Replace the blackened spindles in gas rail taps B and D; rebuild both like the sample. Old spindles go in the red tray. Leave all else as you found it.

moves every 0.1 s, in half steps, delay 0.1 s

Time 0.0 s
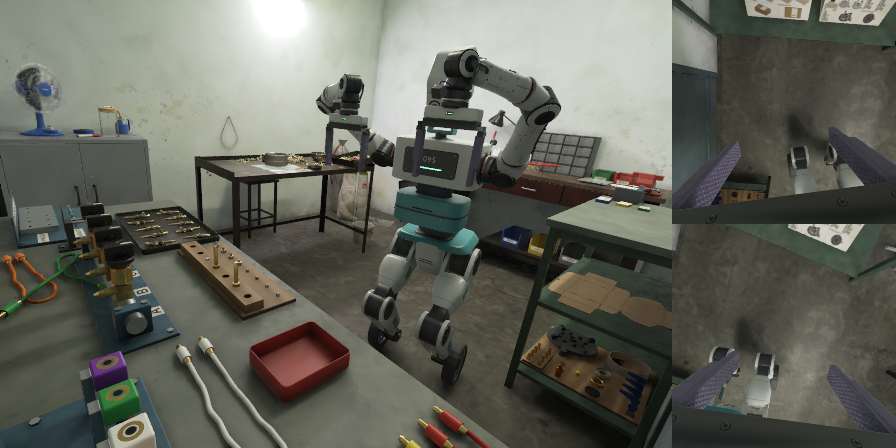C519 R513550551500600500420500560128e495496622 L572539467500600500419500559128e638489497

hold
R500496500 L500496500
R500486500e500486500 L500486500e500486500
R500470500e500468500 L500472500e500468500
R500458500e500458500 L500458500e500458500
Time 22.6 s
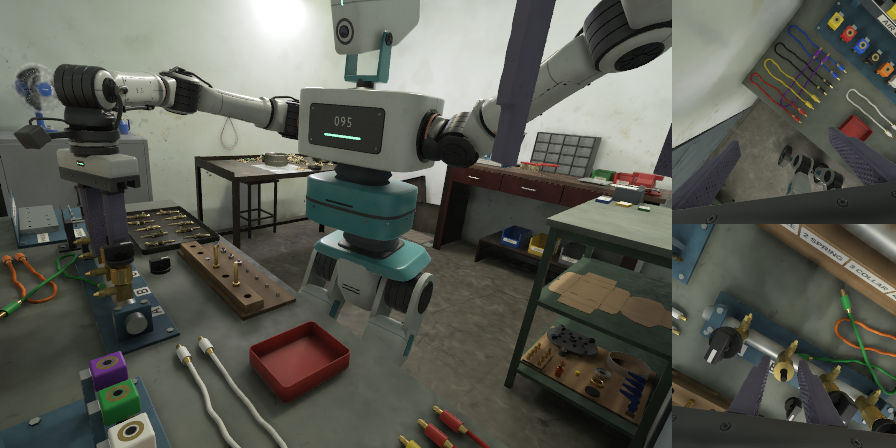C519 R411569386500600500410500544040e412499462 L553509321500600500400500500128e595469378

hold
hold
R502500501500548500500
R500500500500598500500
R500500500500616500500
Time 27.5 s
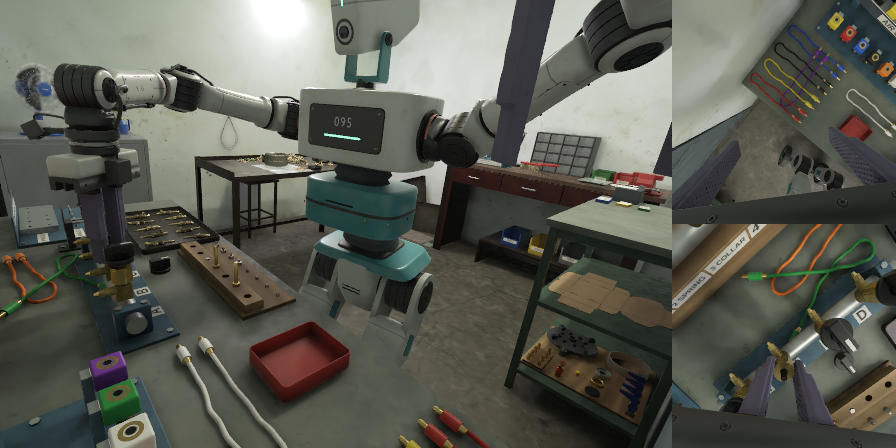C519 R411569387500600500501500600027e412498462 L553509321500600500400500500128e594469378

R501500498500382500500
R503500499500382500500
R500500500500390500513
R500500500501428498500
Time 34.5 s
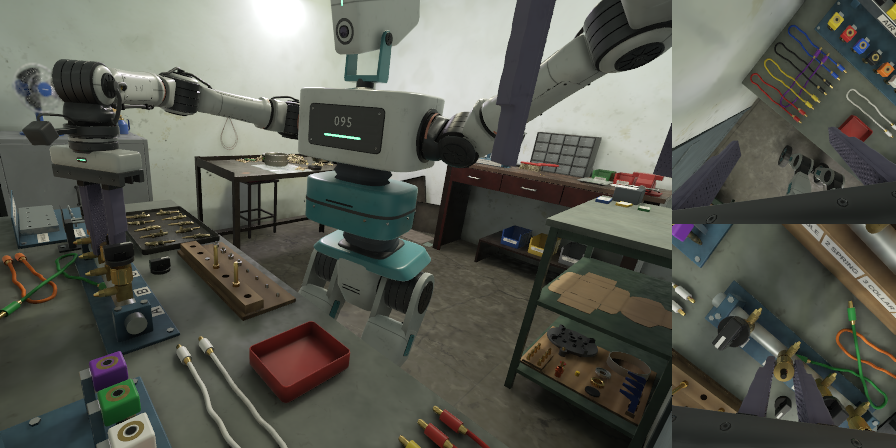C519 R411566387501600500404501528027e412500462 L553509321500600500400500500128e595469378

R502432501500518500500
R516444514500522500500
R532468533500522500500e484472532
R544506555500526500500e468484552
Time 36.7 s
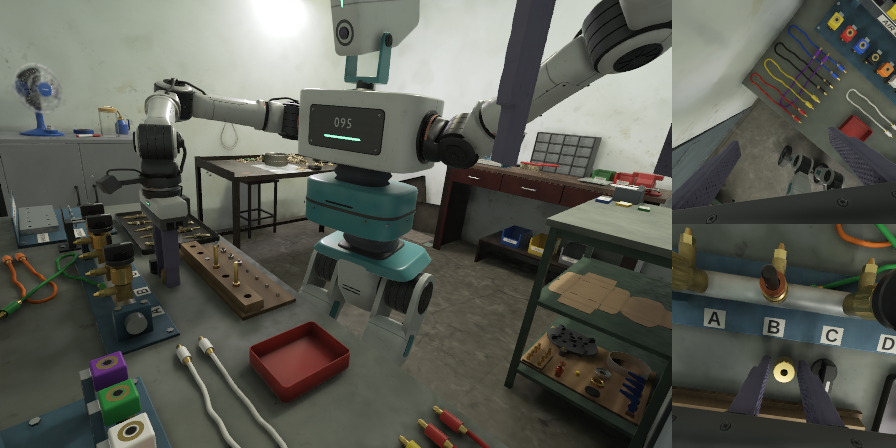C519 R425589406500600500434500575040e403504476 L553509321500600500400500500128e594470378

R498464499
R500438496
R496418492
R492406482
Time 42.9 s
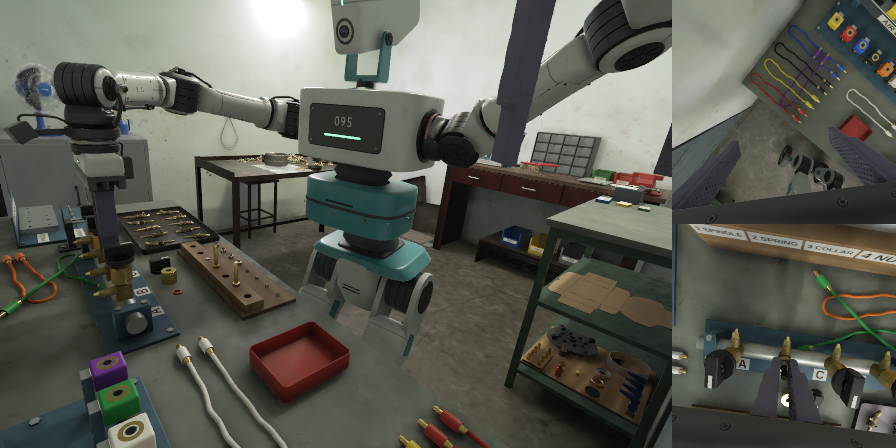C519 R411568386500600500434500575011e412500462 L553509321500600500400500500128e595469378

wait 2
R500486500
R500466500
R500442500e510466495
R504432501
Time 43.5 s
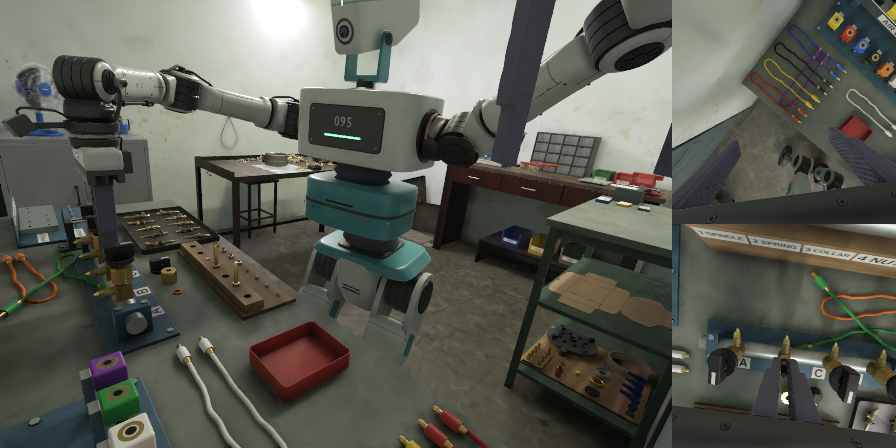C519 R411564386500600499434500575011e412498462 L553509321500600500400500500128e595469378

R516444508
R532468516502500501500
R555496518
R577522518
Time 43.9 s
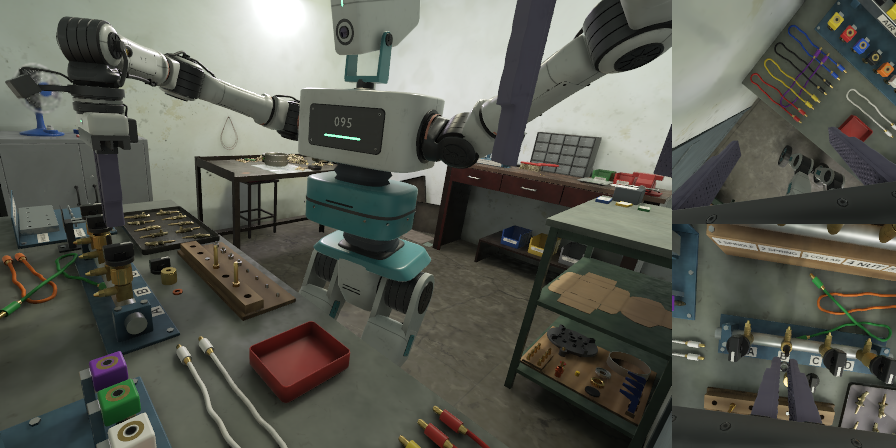C519 R415553388500600500434500575011e413491463 L553509321500600500400500500128e594469378

R580544508
R574560502
R562576495
R550582493
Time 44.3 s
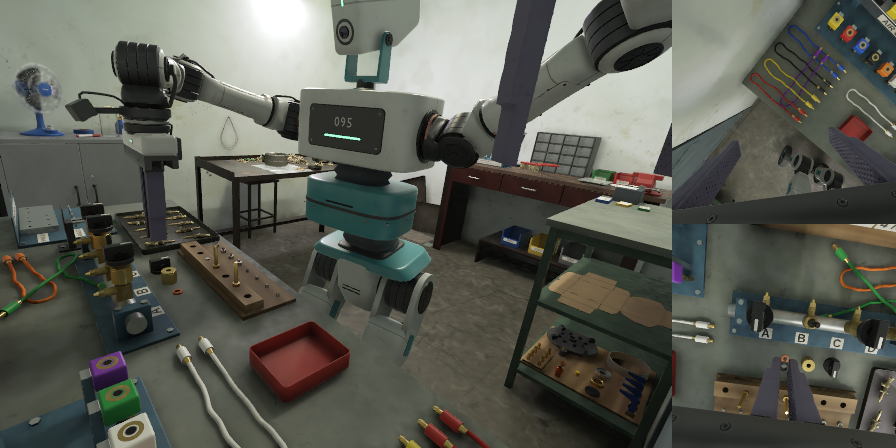C519 R431561390499600500434499575011e413493463 L553509321500600500400500500128e594469378

R535588492
R524588494
R512574496
R504554500e502518494
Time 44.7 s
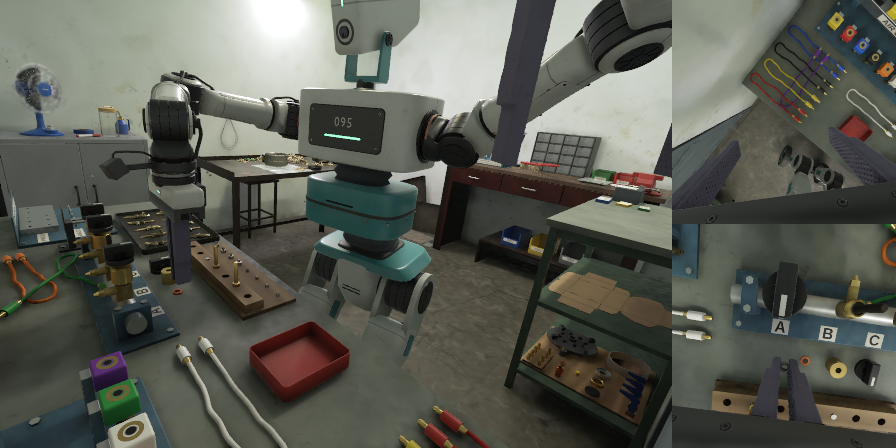C519 R439581389500600501434499576011e414502458 L553509321500600500400500500128e594469378

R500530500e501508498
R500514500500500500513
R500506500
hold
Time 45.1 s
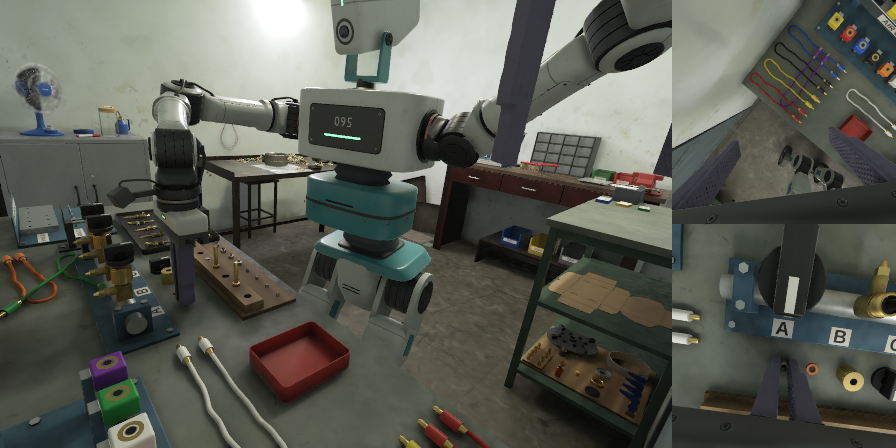C519 R440589389500600500434500575011e415505457 L553509321500600500400500500128e595469378

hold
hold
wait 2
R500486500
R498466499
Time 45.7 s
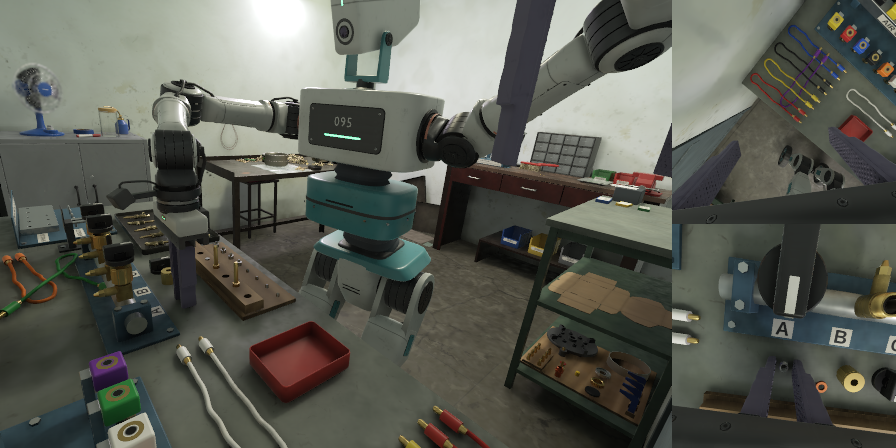C519 R440589389500600500434500575024e415506457 L553509321500600500400500500128e594469378

R494436500
R486412503
R472406507
R454410509
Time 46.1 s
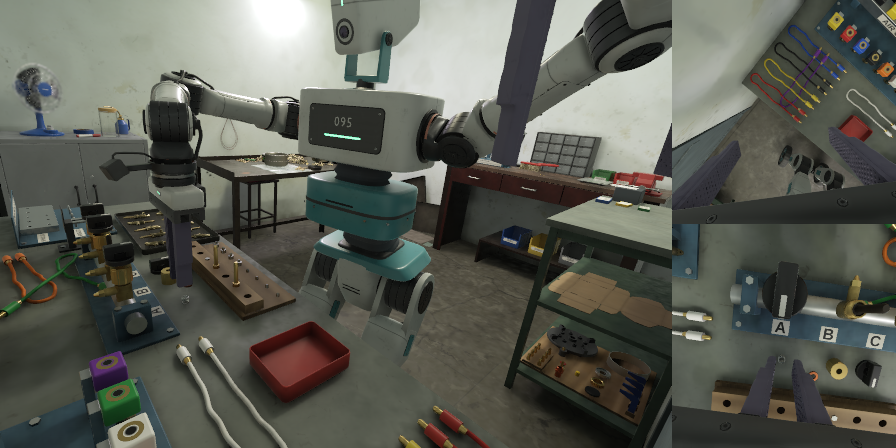C519 R438576389500600500434500575024e414499459 L553509321500600500400500500128e594469378

R436422506
R421438501
R414462492
R414488483500500500500
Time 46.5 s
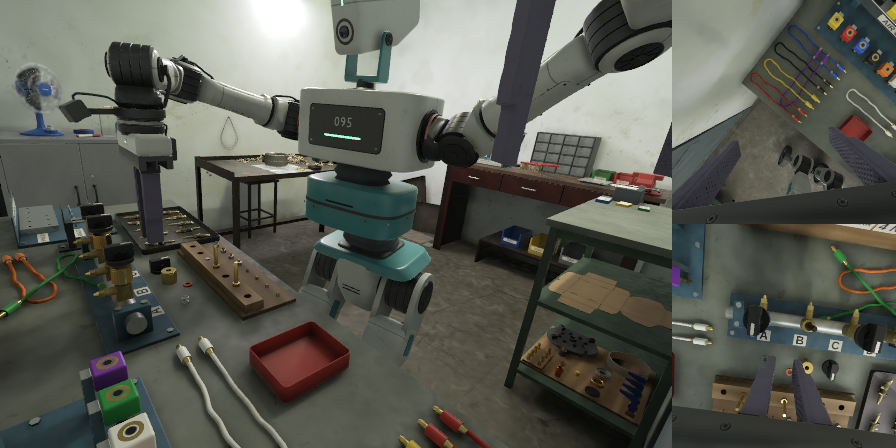C519 R425558390500600500434500575024e412493464 L553509321500600500400500500128e594469378

R438516483
R467534486
R486530491
R497518497499500502476
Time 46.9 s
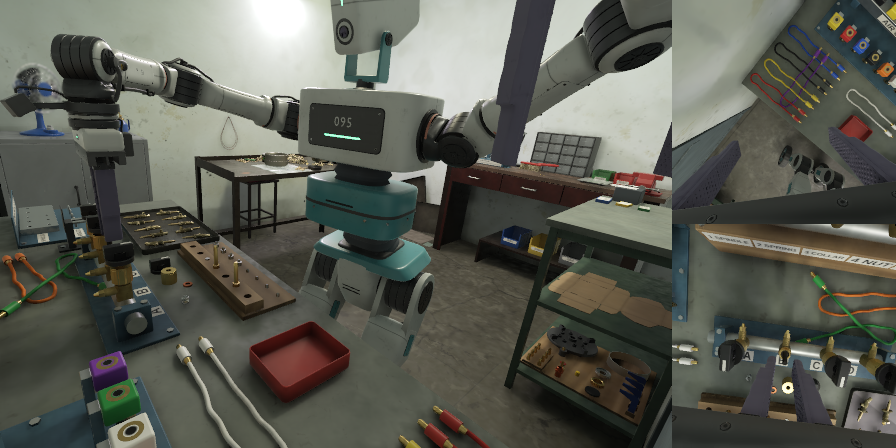C519 R411560387501600501434500575024e413496462 L553509321500600500400500500128e595469378

R500510500
hold
hold
R500500500
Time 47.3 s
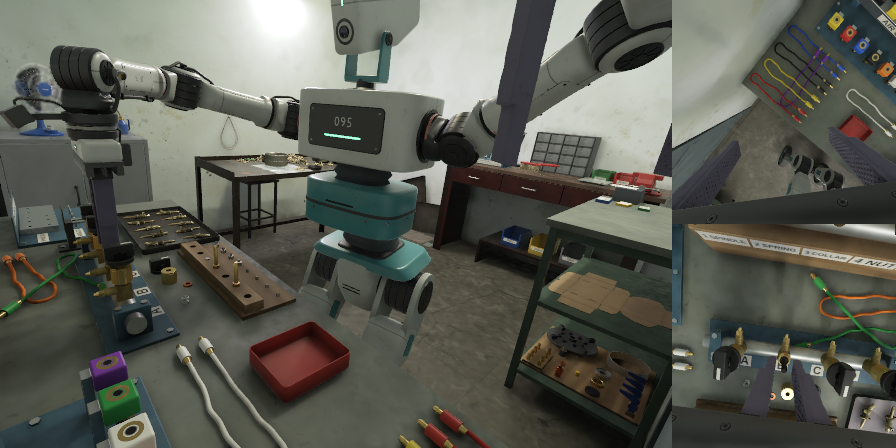C519 R411563386500600500434500575014e413497461 L553509321500600500400500500128e595469378

hold
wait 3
R500488500
R500474500
R500458500
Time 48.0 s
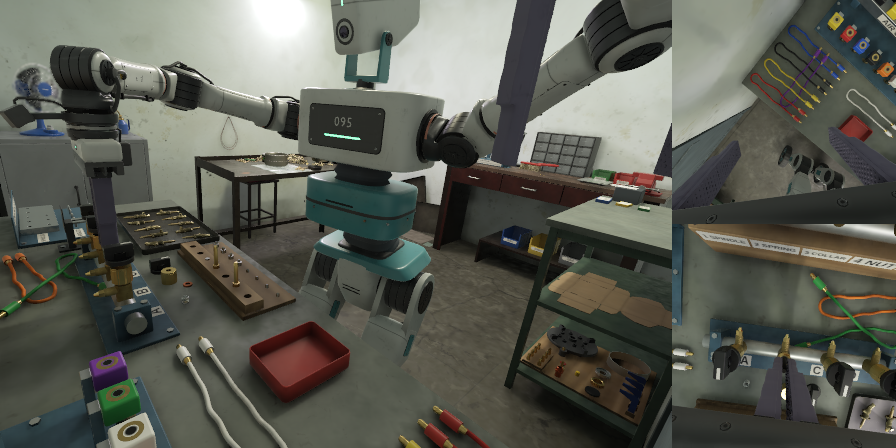C519 R411562387500600500434500575007e413497461 L553509321500600500400500500128e594469378

R506450502
R524454511e503468510
R546464521500498500500
R571474520494492498500
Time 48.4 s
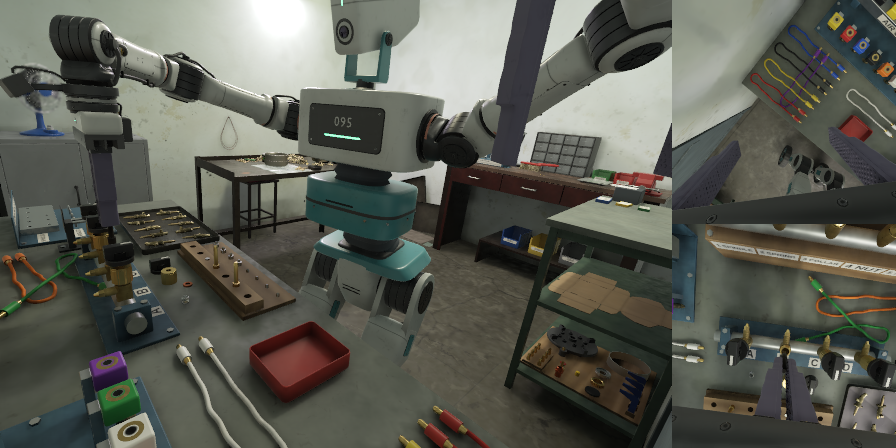C519 R413552387500600500434500575007e414491462 L553509321500600500400500500128e594469378

R593482515488484498500
R597492504482476498500
R593496492480472497500
R591500485478470496500
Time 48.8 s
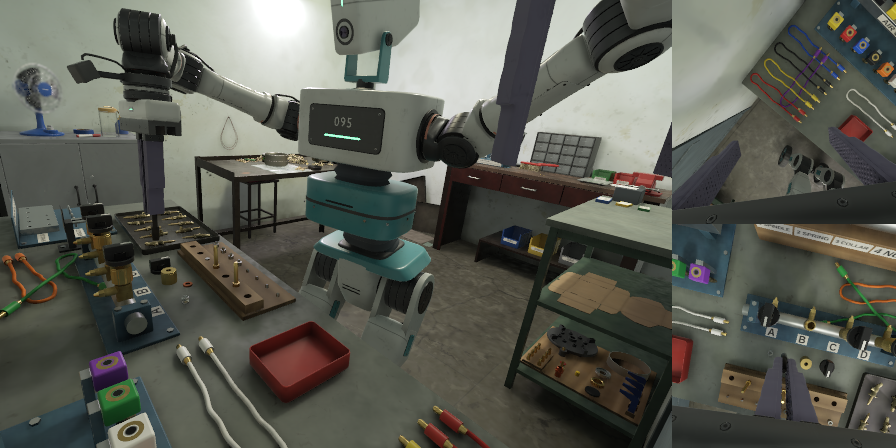C519 R431548390501600491426506567007e411488468 L553509321500600500400500500128e594469378

R591502478477470498500
R589502473476470502500
R586504468475470504500e510500484
R586508464475470504500e514500480
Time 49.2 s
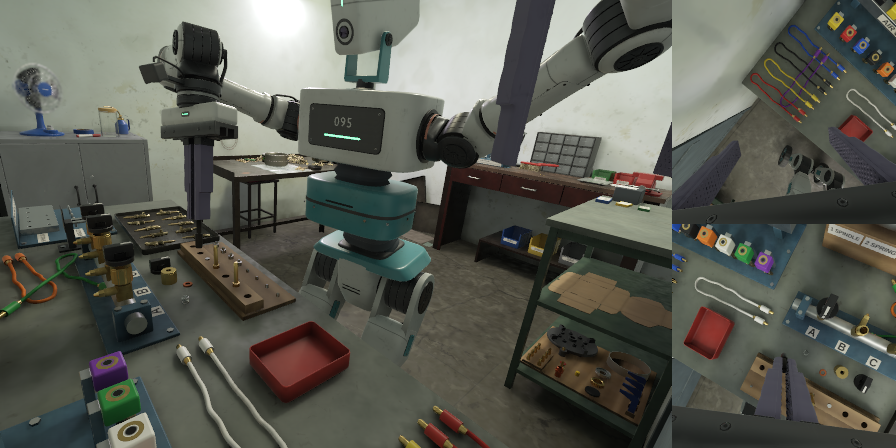C519 R451548386504597475413516546007e411488468 L553509321500600500400500500128e594469378

R583510460475470504500e519504473
R580512457475472506500
R581514455474472507500
R577518452475472510500
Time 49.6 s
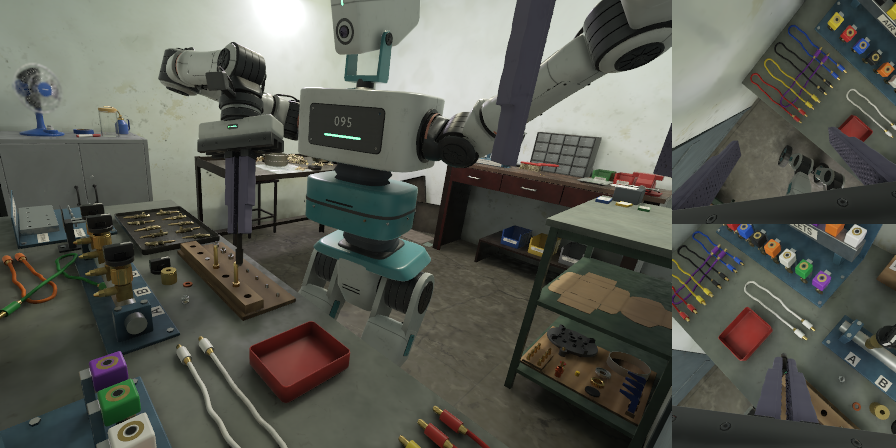C519 R470550377508590458404519522007e415489462 L553509321500600500400500500128e595469378

R574520450474474512500
R571526447472474511500
R566532448472476511500
R557542449474476514500
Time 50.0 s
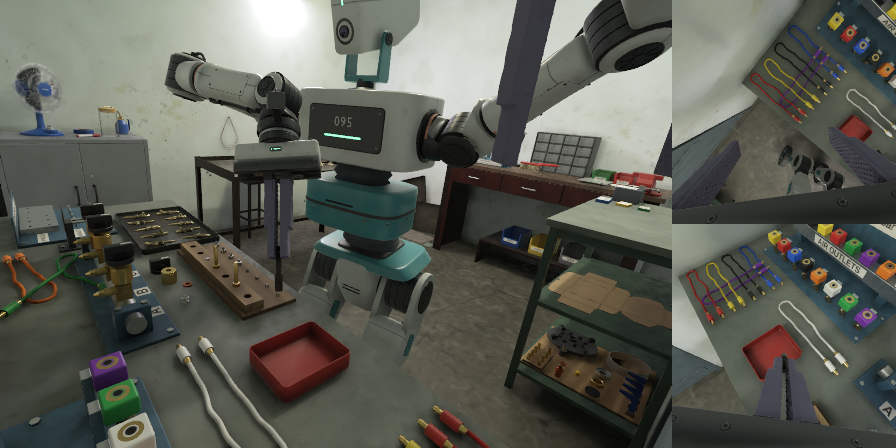C519 R487555366511582443401512498007e422492453 L553509321500600500400500500128e595469378

R549550454474478514500
R531548469481486510500
R513538483490494505500
R502520494
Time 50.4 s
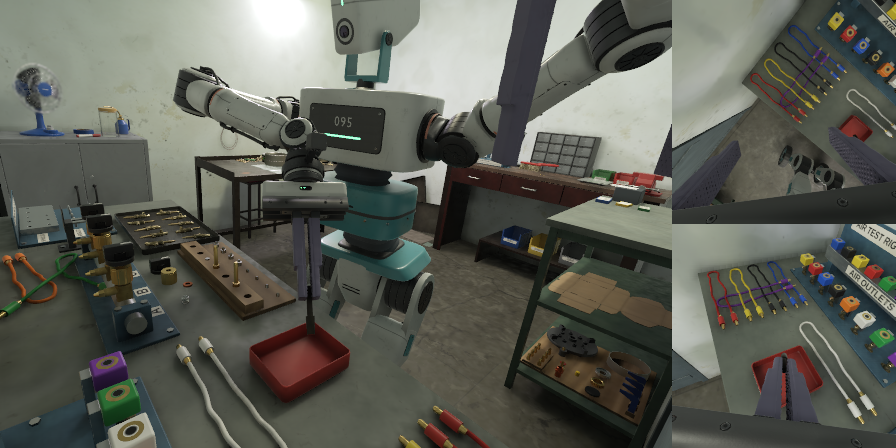C519 R498565356513572432402501482007e429500446 L553509321500600500400500500128e595469378

R500508500
R498500499500500500500
R498500499
R498502499
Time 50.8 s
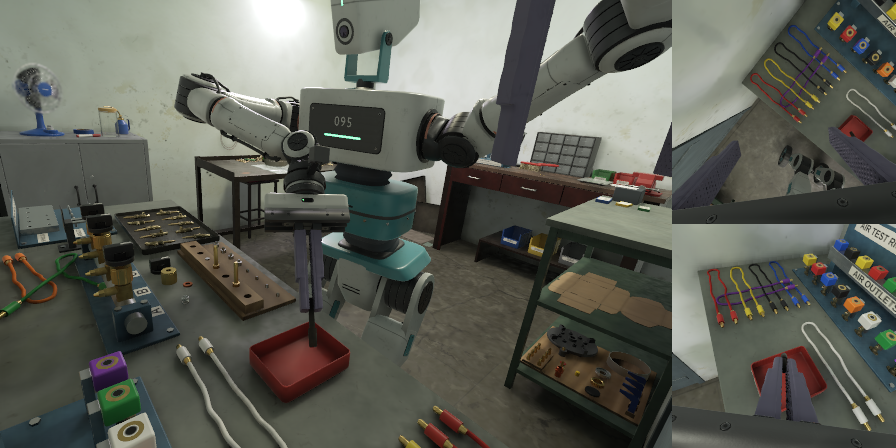C519 R498568356514571431402500481007e430502445 L553509321500600500400500500128e595469378

R497516501
R497530501
R500544500
R500548500
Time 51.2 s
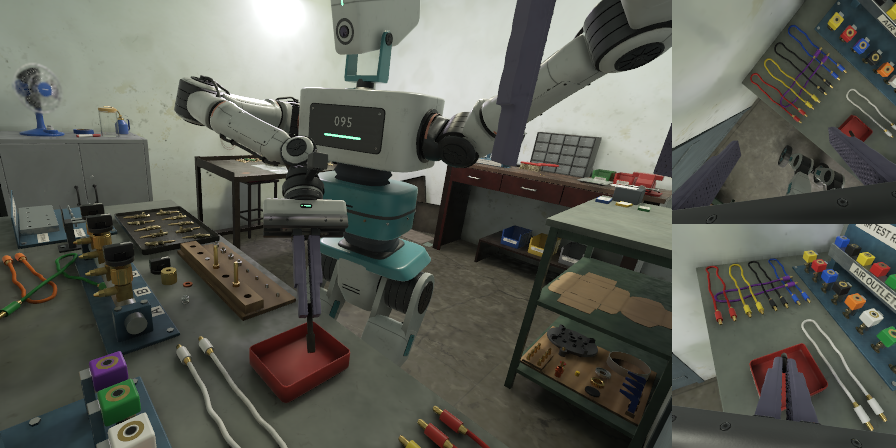C519 R498571356514571431402500481007e429504445 L553509321500600500400500500128e595469378

R500532500
R500516500500500500518
R500508500
hold
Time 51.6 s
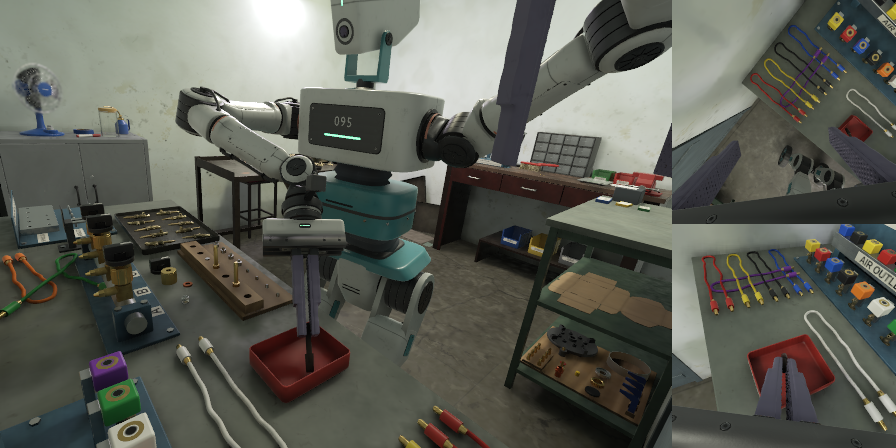C519 R498579356514571431402500481007e430509444 L553509321500600500400500500128e595469378

hold
hold
hold
hold
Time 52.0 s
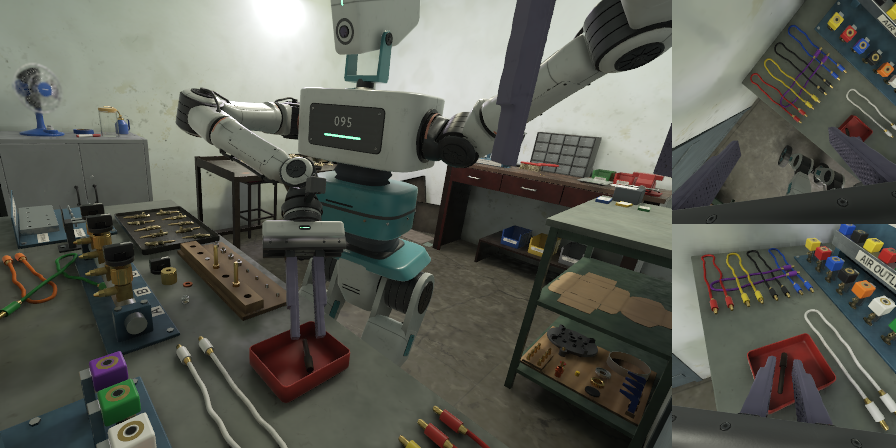C519 R498579356514571431402500481025e430509444 L553509321500600500400500500128e595469378

hold
hold
R500498500
R499486502
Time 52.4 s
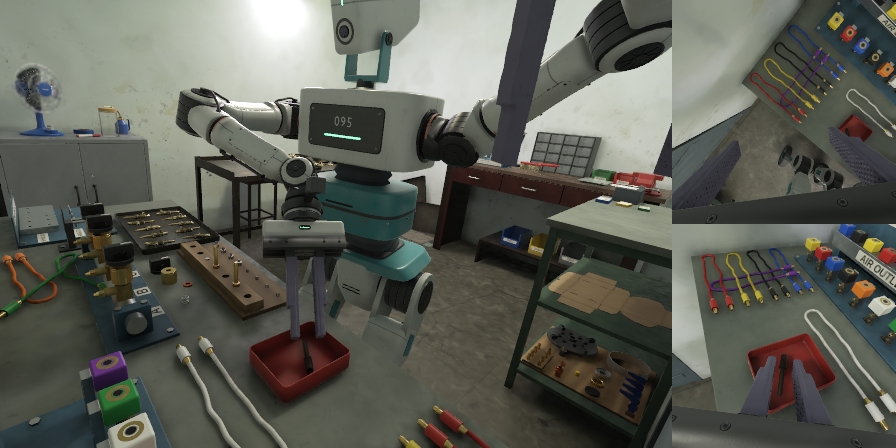C519 R498579356514571431402500481025e430509444 L553509321500600500400500500128e595469378

R493472506505504498500
R478454520519516490500
R463442536532528482500
R451444552542538479500
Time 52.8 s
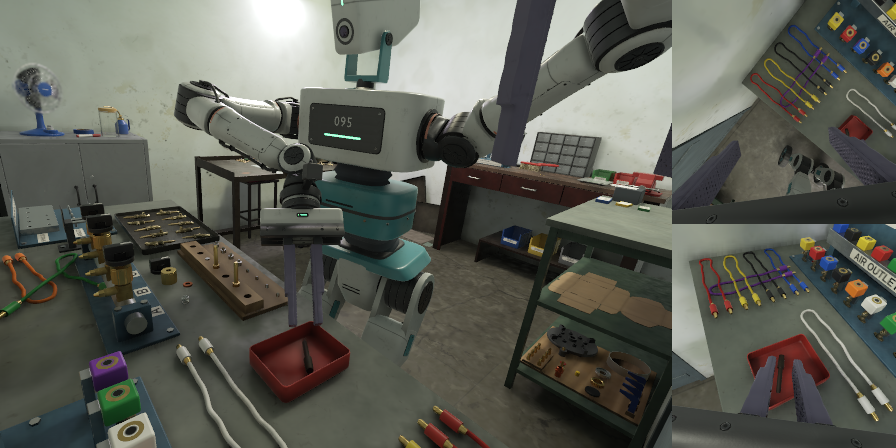C519 R495573358513574434401505487025e429504445 L553509321500600500400500500128e595469378

R442454566544544480500
R434468574545546482500
R429478576546548485500
R427488577545550489500
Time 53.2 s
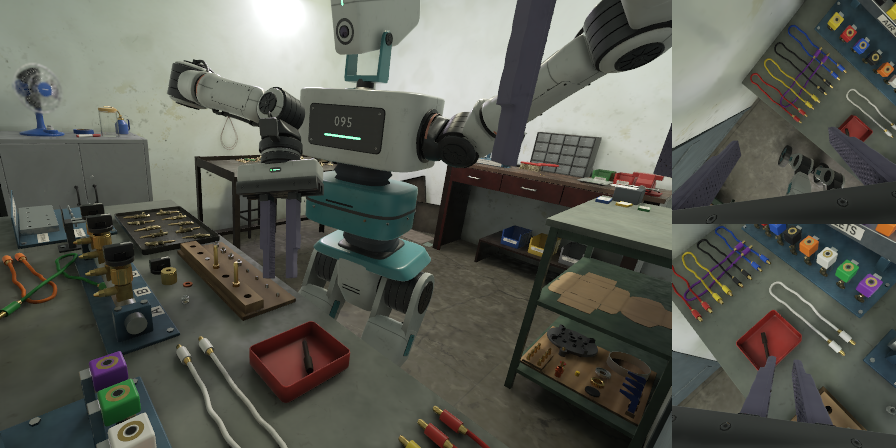C519 R483563371508590457404519522025e423495451 L553509321500600500400500500128e595469378

R426498579543552494500
R427510577541552498500
R434520569538548501500e489494513
R454526549529534502500e496498505
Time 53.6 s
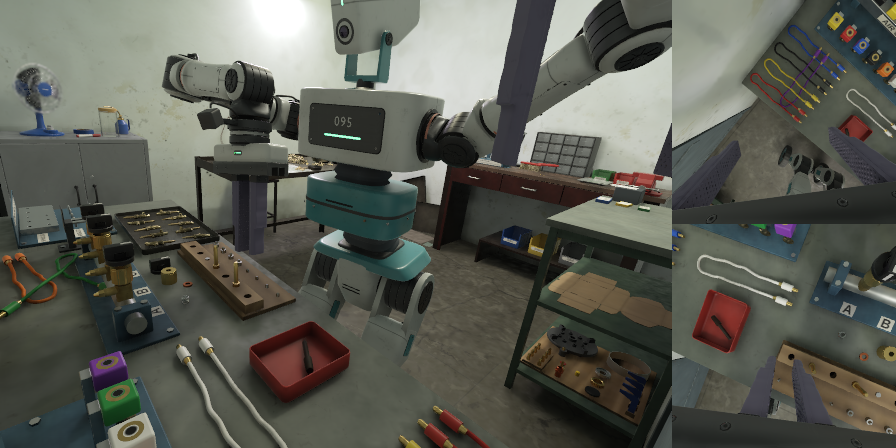C519 R468562388503599485421511561025e418492457 L553509321500600500400500500128e595469378

R476524525518522502500
R490516511
hold
hold
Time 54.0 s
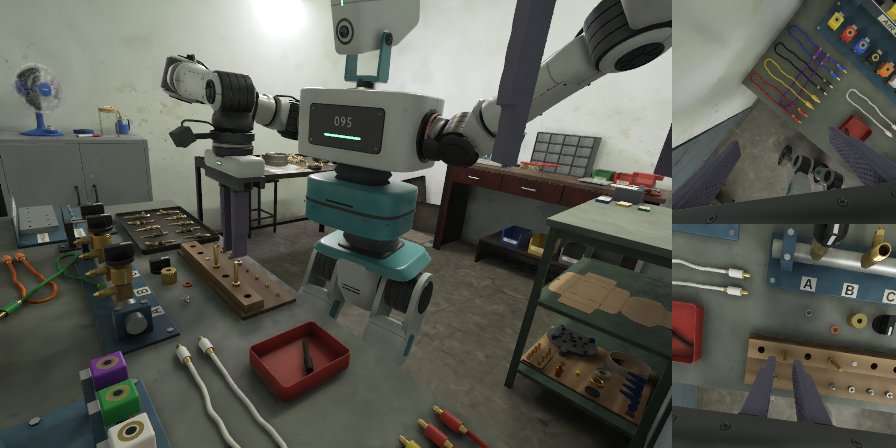C519 R461566395501600500434500575025e418493457 L553509321500600500400500500128e595469378

hold
R503512499
R502522501
R502532501
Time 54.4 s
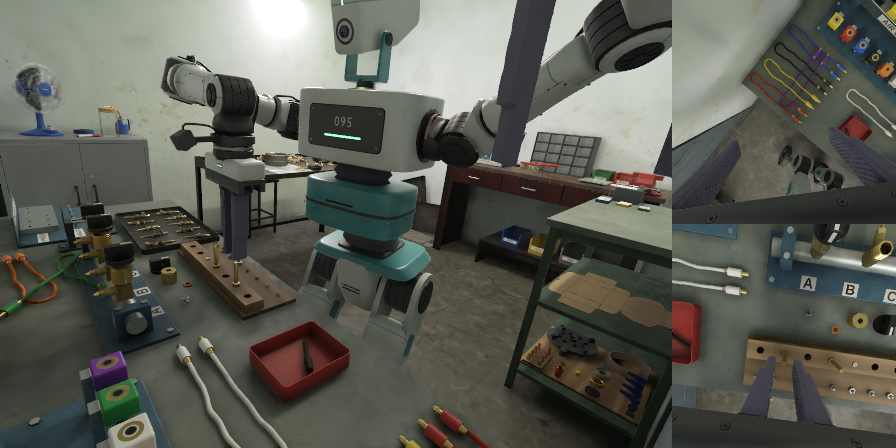C519 R461568395500600500434500575025e418493457 L553509321500600500400500500128e595469378

R500536500
R500530500
R500518500500500500476
R500508500
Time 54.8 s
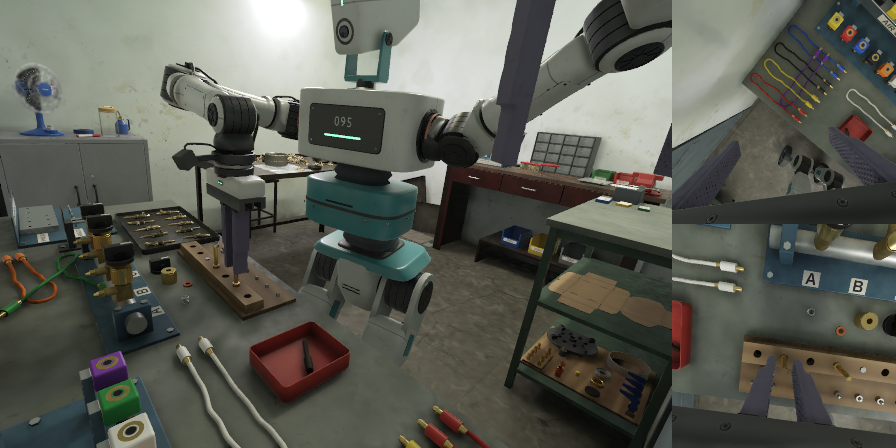C519 R461575396500600500434500575025e417497456 L553509321500600500400500500128e595469378

R500504500
hold
hold
hold
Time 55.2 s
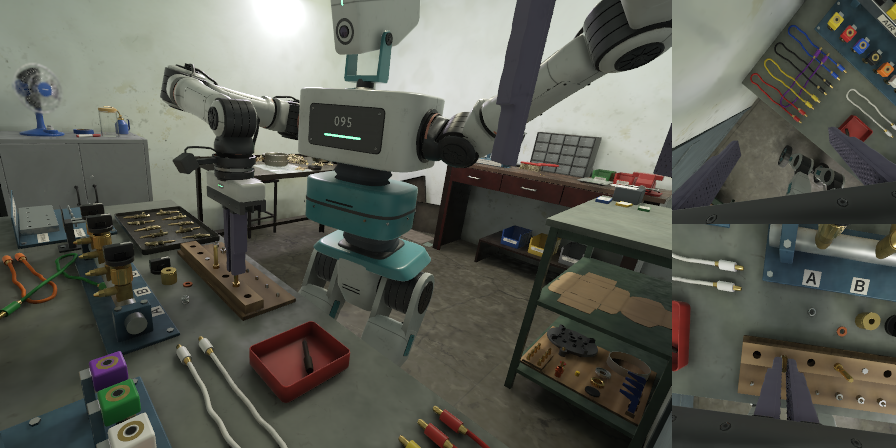C519 R461576396500600500434500575007e417497456 L553509321500600500400500500128e595469378

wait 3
R500492500
R500480500
R500466500
R496456499
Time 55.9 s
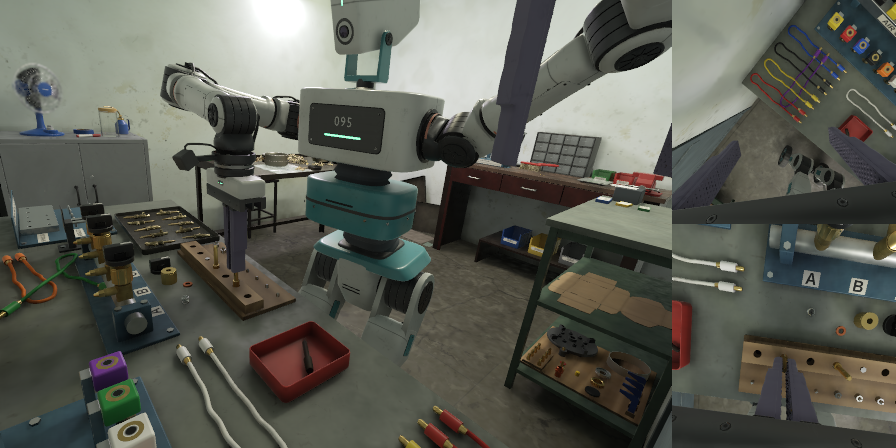C519 R461574396500600500434500575007e417496456 L553509321500600500400500500128e595469378

R477444498
R456438497
R433444497
R415452494
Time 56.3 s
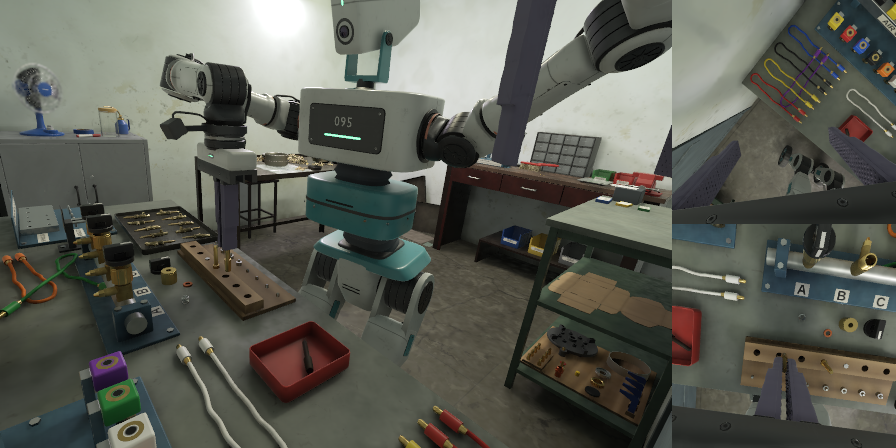C519 R456562395500600500434500575007e416492459 L553509321500600500400500500128e595469378

R405462491
R402470487
R401476485
R401482480
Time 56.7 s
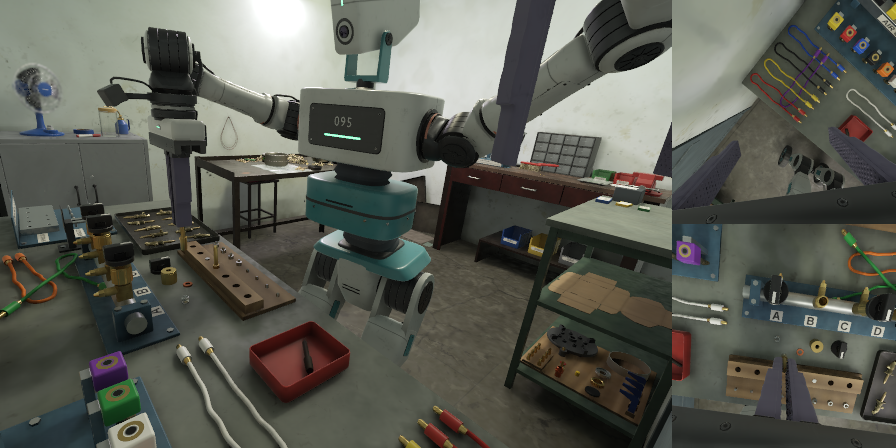C519 R436553393501600500434501575007e412490465 L553509321500600500400500500128e595469378

R405492475
R413502474
R440514478
R468518484
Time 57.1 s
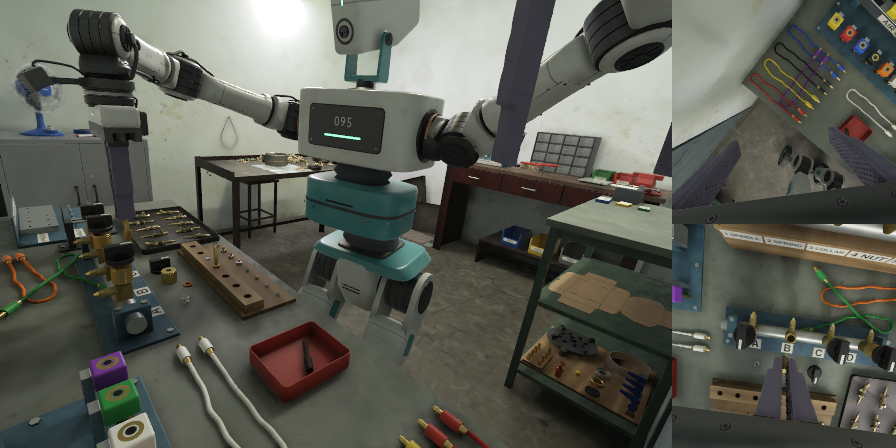C519 R415551389501600500434501575007e413492463 L553509321500600500400500500128e595469378

R488512491
hold
R500500500
hold
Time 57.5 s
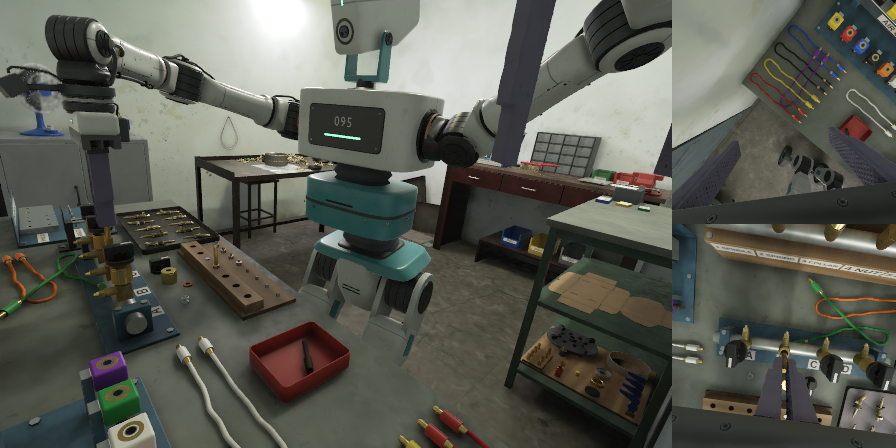C519 R411553386500600500434500575007e414494461 L553509321500600500400500500128e595469378

R500502500
R502510501
R502518501
R500518500
R500514500
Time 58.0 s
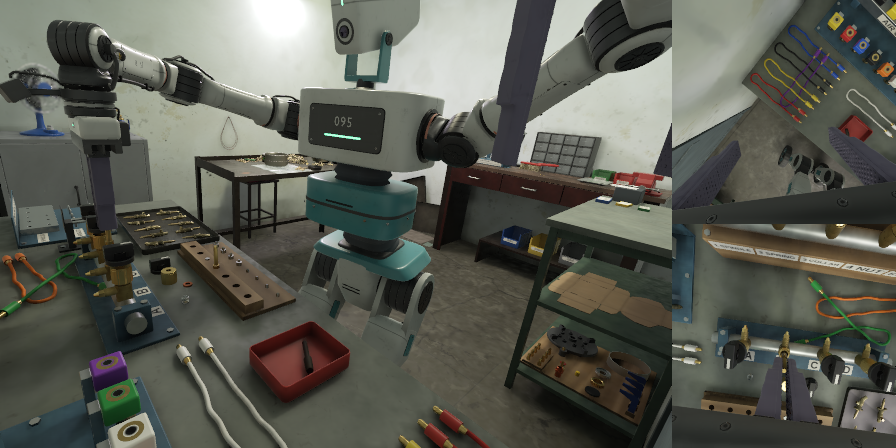C519 R411556387500600500434500575007e413495461 L553509321500600500400500500128e595469378

R500508500e500496500
hold
hold
R500500500
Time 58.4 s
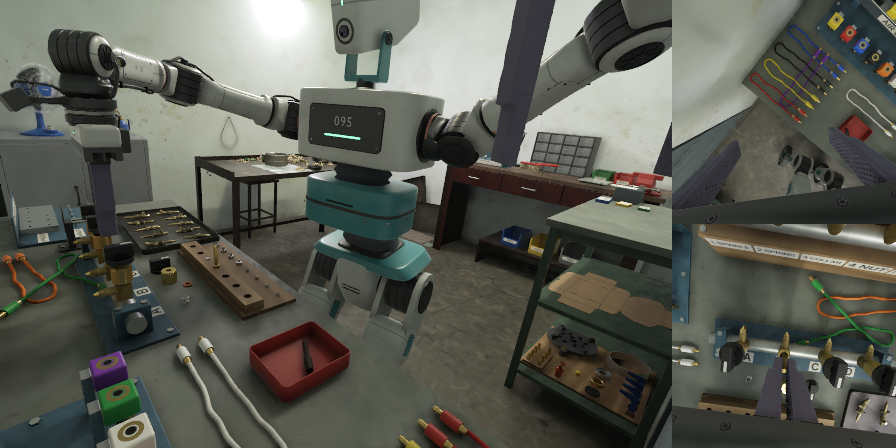C519 R411558387500600500434500575007e413495462 L553509321500600500400500500128e595469378

R500502500
R500516500
R500530500
R500526500
R500514500500500500518
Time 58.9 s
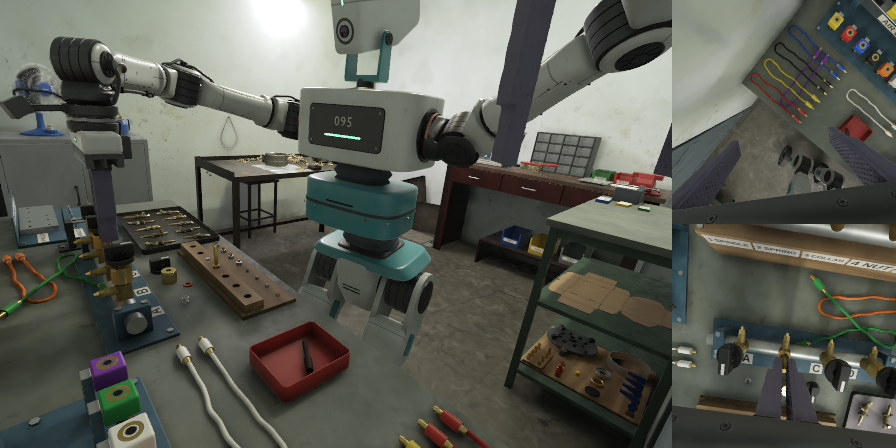C519 R411561387500600500434500575007e413496462 L553509321500600500400500500128e595469378

R500506500
R500504500
hold
hold
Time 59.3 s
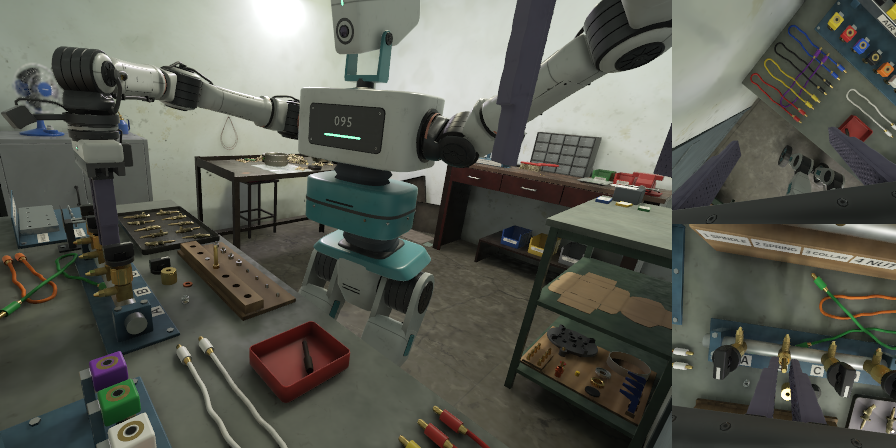C519 R411563387500600500434500575025e412497462 L553509321500600500400500500128e595469378

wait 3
R500484500
R502470501
R518468509
R538476518
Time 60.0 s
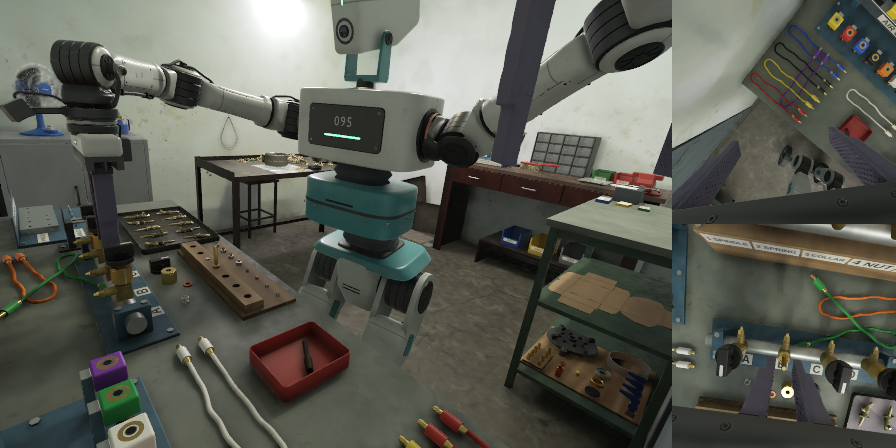C519 R411560387500600500434500575025e413496462 L553509321500600500400500500128e595469378

R563496519
R584522516
R587546507
R580560497
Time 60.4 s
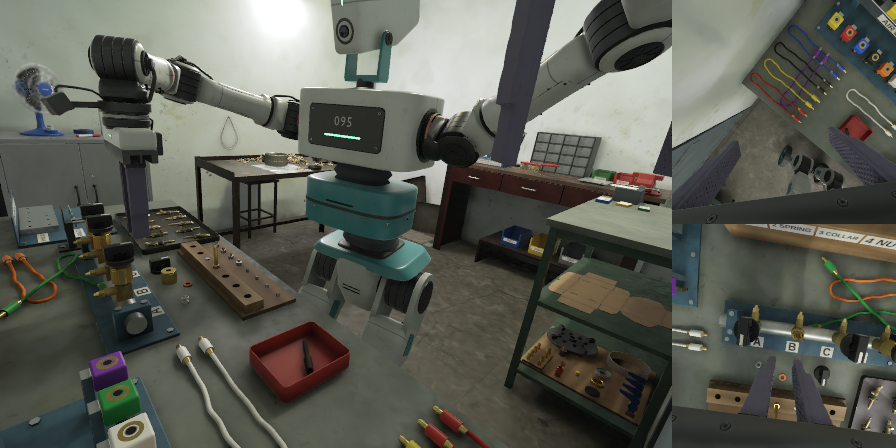C519 R424559390500600500434500575025e411494464 L553509321500600500400500500128e595469378

R565572492
R548578490
R526564493
R510542497e505512491
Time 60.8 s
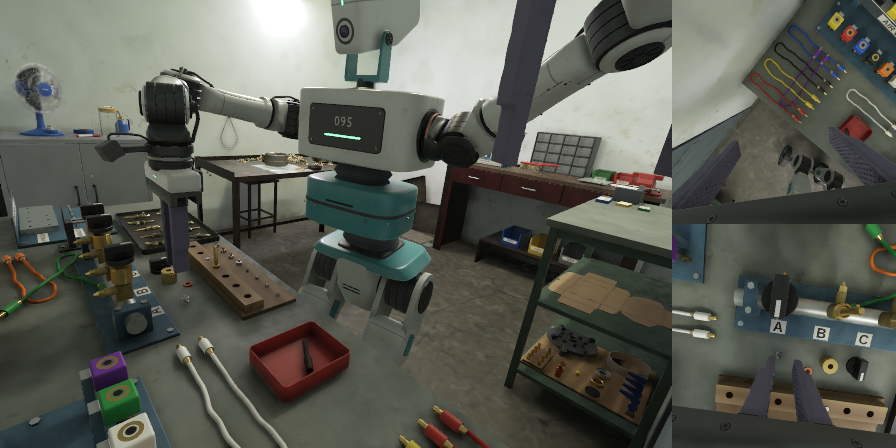C519 R439574389500600500434500575025e414500459 L553509321500600500400500500128e595469378

R502520501e500502500
R500504500
hold
hold
